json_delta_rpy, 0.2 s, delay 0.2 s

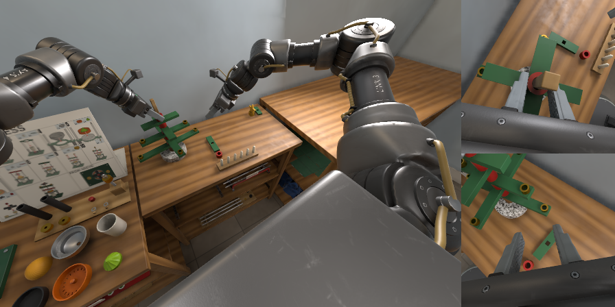R 628 -272 207, 46 45 -77, 71 -71 1, 43. L 692 -75 225, 10 -54 -84, -98 -19 0, 29. Camera 115 -42 591, 54 -35 -76, -54 -84 0

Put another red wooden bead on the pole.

{"right": {"position": {"x": -0.2, "y": 1.2, "z": -25.9}, "rotation": {"roll": -0.8, "pitch": 0.7, "yaw": -8.7}, "grip": 0.47}, "left": {"position": {"x": -6.3, "y": 15.3, "z": 14.8}, "rotation": {"roll": -2.3, "pitch": -0.9, "yaw": 1.0}, "grip": 0.39}}
